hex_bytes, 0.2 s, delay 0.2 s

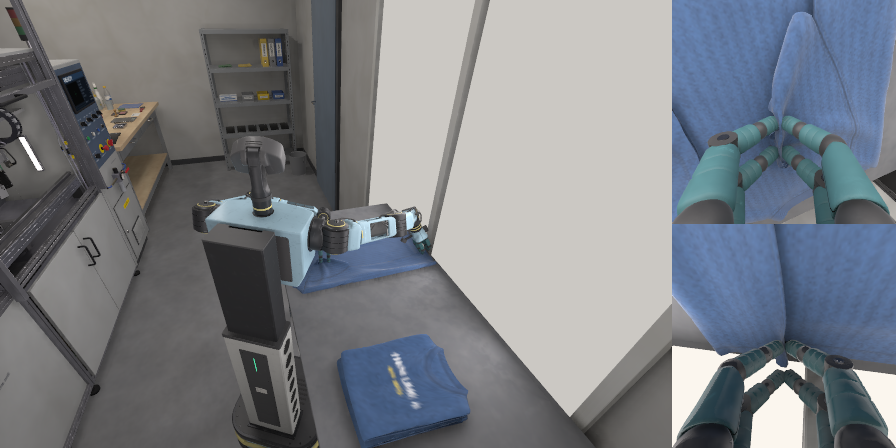R 448 960 1204, 43 90 -5, -26 17 95, 0, tips 18 -7 131, 19 9 132, -19 6 131, -19 -6 131. L -49 959 1122, 2 97 -25, 6 -25 -97, 0, tips 19 4 131, 19 -12 131, -19 -13 130, -19 4 132. Base. Camera 1810, 0 56 83, 100 -1 0

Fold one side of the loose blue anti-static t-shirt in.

7F57FF7FF7A781282AB7A8007F77F98008068088008008008008008007FC7FE800887804802B167FF8217EE8007E87F68007E480480081A7F1800800800
